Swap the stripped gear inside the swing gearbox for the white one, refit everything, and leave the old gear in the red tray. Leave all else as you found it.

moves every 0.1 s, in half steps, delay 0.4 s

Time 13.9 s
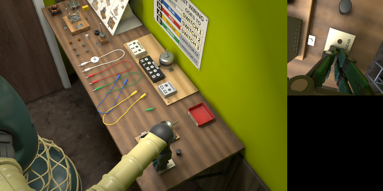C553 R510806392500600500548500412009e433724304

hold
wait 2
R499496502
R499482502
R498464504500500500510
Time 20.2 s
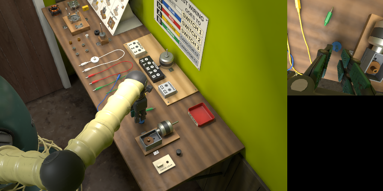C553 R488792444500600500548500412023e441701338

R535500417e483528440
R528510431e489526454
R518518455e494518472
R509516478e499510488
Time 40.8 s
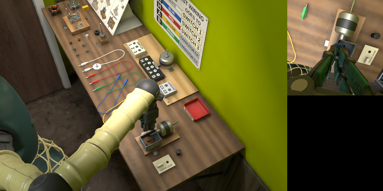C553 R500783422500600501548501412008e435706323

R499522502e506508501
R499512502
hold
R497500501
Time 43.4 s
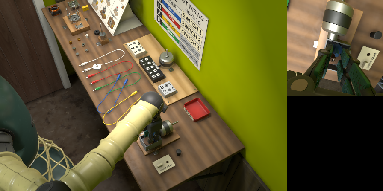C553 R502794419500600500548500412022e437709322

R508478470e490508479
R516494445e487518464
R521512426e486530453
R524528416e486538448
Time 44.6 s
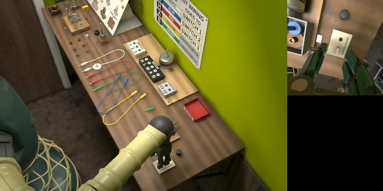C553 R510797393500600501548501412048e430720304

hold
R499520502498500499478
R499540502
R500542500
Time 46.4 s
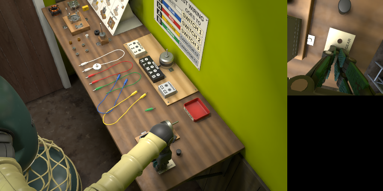C553 R510806392500600500548500412009e432722305

R478422545e493462523
R466426564e496456534
R460440576e501454543
R458456580e505458545
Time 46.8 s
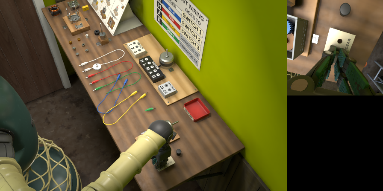C553 R508797394500600500548500412009e430719305

R464482567e508470538
R474504547e510484525
R486518524
R496520509
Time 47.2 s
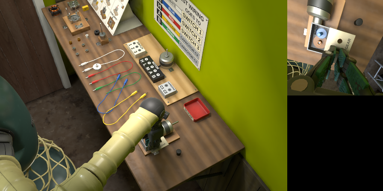C553 R500784410501600499548499412009e430709314

R499512502
hold
hold
hold
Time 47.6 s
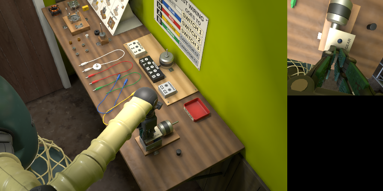C553 R497786417500600499547499412009e432707318

R500504500
R500508500
R500510500
R499510502
R497510501
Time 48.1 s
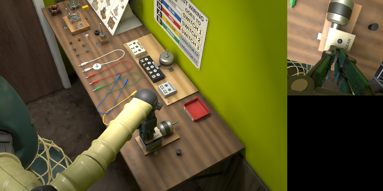C553 R497787417500600500548500412009e432708318

R498510499
R500510500
R500510500
R499510502
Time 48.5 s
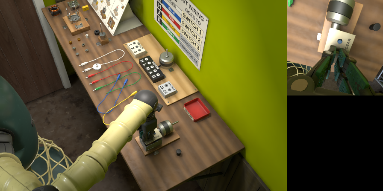C553 R496789417500600500548500412009e433708318

R499510502
R500510500
R500512500e505510498
R500512500
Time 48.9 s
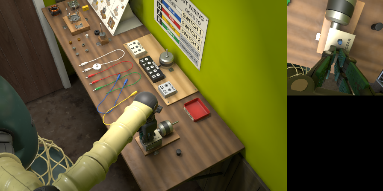C553 R496792416500600500548500412009e433709318

R500516500
hold
R502514501
R502510501
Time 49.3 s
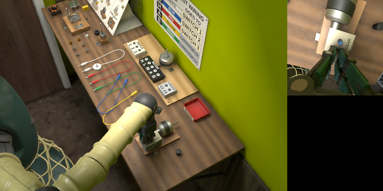C553 R496793416501600500548500412009e434710317

R502506501
R502502501
R502498501
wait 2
R500500500
hold
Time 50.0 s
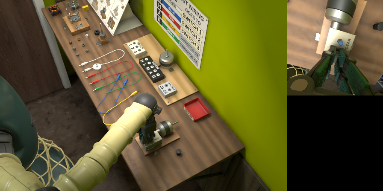C553 R496793416500600500548500412009e434709318

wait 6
R500500500500500500517
hold
hold
hold
R499494502
R499480502
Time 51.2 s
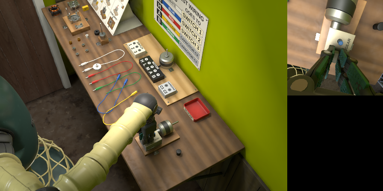C553 R496793416500600500548500412027e434709317

R504468500500500500518
R520466496
R538474490
R562490484e519510512
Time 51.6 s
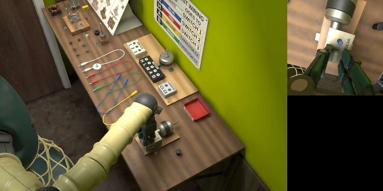C553 R496792416500600500548500412026e433709318

R580504479e528518516
R586516476e530518520
R583520477e530520520
R576528478e530520520
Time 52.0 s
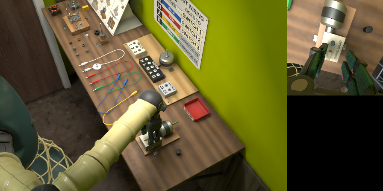C553 R505786414500600500548500412044e434709319

R565534481e530522517
R547534487
R528528494
R510516498
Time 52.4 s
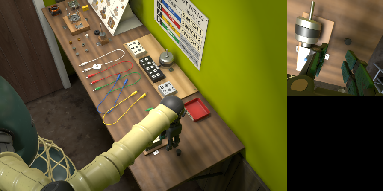C553 R523791409499600500548500412044e441713324

hold
hold
R500498500
R500504500500500500492
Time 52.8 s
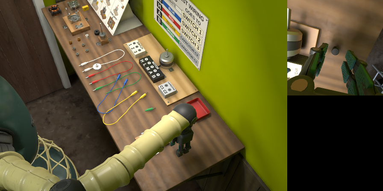C553 R530797407500600500548500412044e445716326

R500526500
R499546502
R499548502e512518499
R499536502e508516497
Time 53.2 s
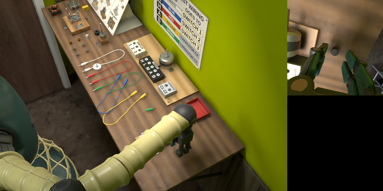C553 R530797407500600500548500412042e445716326

R498518499e505510498
hold
R499498502
R499498502500500500464
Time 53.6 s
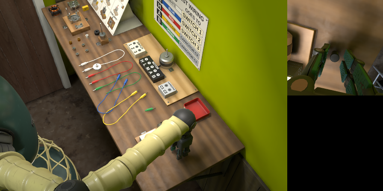C553 R530806407500600500548500412037e447719326

hold
hold
hold
hold
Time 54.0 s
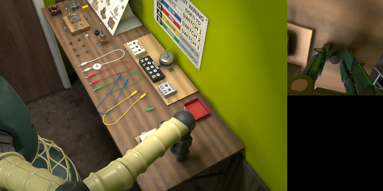C553 R530807407500600500548500412032e447720325

hold
R500492500
R496480503
R484458510
R466438519
R447428530e473468496
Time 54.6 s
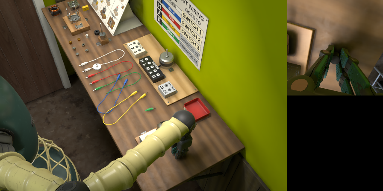C553 R530807407500600500548500412017e447720325

R432430538e471468495
R426438541e472466497
R425450543e475466501
R437472536e481476502
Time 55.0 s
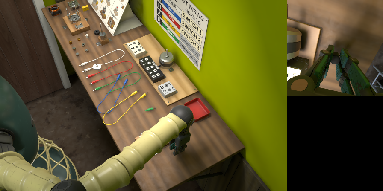C553 R525797409500600500548500412017e442714325

R454492526e490488502
R475508514
R491512504
R497508501
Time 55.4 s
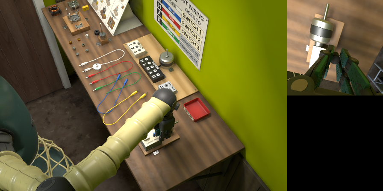C553 R509784418501600500548499412017e437707324

R500502500
hold
hold
R500502500
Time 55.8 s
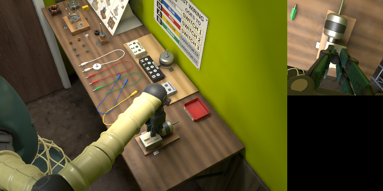C553 R505786421500600500548500412017e436707324

R500504500
R499508502
R499510502
R499510502
R500510500
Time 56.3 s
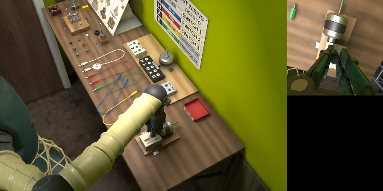C553 R505786421500600500548500412017e437707324

R500510500
R500510500
R497510501
R500512500
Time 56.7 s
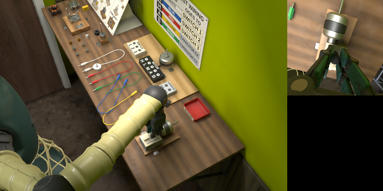C553 R505788421500600500548500412017e437707325

R500516500
R500518500
hold
R501512498
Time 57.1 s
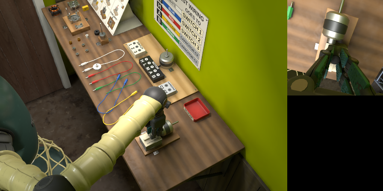C553 R505789421500600500548500412017e437707325

R501508498
R501504498
R500500500e503504499
hold
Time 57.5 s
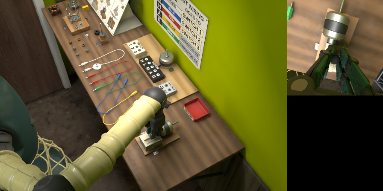C553 R505790421500600500548500412017e437707325

hold
R500500500498500499519
hold
hold
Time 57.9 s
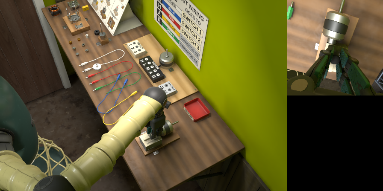C553 R505790421500600500548500412017e438708324

hold
R500496500
R500486500
R499472502500500500524
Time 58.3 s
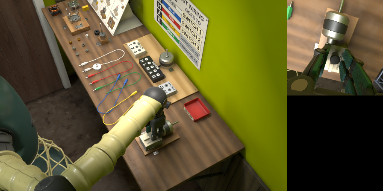C553 R505790421500600500548500412036e438708325

R499454502
R499442502500502500534e487486500
R499434502e487486500
R500436500500500500500
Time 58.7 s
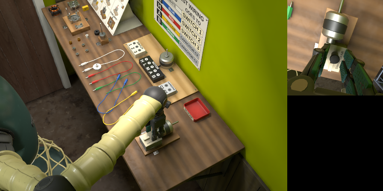C553 R505788421500600500548500412036e437707325

R500448500
R499464502
R499484502
hold
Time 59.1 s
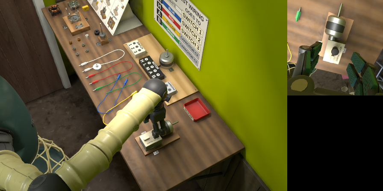C553 R505775421500600500547500412070e434703325

R500500500
hold
R499504502500500500466
R499524502
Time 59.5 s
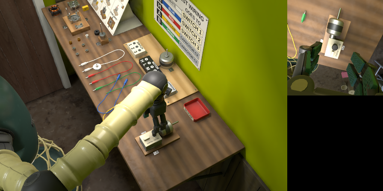C553 R505768421500600500547500412070e432701326

R500546500e512516495
R500566500e517524493
R500574500e518524496
R499562502e515518496
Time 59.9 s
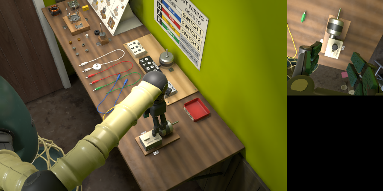C553 R505769421500600500547500412070e433702326

R499542502
R498526499
R498518499
R500508500
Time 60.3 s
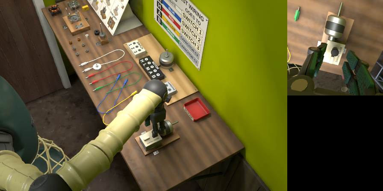C553 R505784421500600500547500412036e437706325

hold
R499498502500500500464
hold
hold
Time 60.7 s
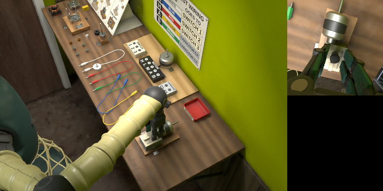C553 R505790421500600500547500412036e437707325

hold
hold
hold
R500494500
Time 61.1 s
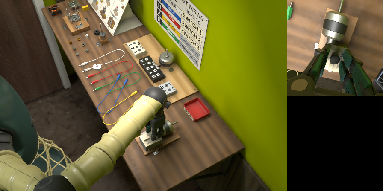C553 R505789421500600500547500412017e437707325

R500486500
R499476502
R503474499
R518478491
R537494480e508514497
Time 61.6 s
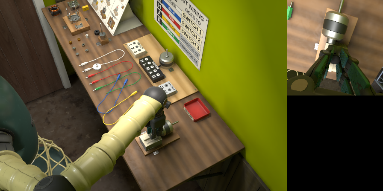C553 R505789421500600500547500412017e437707325

R561522468e520528496
R574544459e527534500
R577558458e530534502
R571562461e530536504
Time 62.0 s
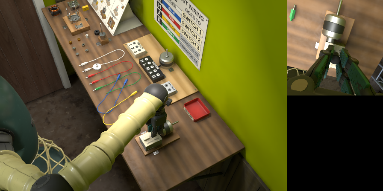C553 R507784419500600500547500412017e437707325

R555562471e525532504
R534556481e519526503
R516542490
R504528500
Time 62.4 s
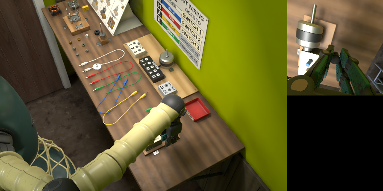C553 R523794410499600500547501412017e444715325

R499516502
R499508502
hold
hold
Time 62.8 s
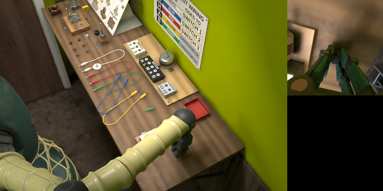C553 R530805406500600500547500412017e447719326

hold
R498500499500498500519
hold
R499500502
